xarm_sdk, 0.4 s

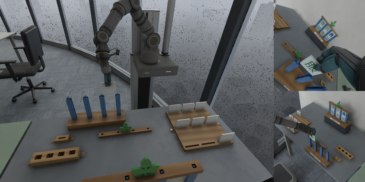R 435 -301 251, 4 -1 -100, 100 5 4, 1, tips 13 31 104, 17 45 106, 3 44 106. Base. Camera 1049 -266 625, -81 14 -57, 16 99 2
arm.set_servo_cartesian([434.5, -300.7, 250.8, 177.8, 0.6, 93.1])
arm.set_gripper_position(14)
arm.move_thumb(12.9, 30.6, 104.5)
arm.move_index(17.4, 44.6, 105.6)
arm.move_middle(3.2, 44.4, 105.6)
base.move(0.0, 0.0, 0.0)

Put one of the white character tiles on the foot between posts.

arm.set_servo_cartesian([435.1, -301.4, 234.4, 177.8, 0.6, 93.1])
arm.set_gripper_position(0)
arm.move_thumb(14.0, 41.9, 100.6)
arm.move_index(16.8, 37.6, 102.8)
arm.move_middle(3.6, 40.7, 103.5)
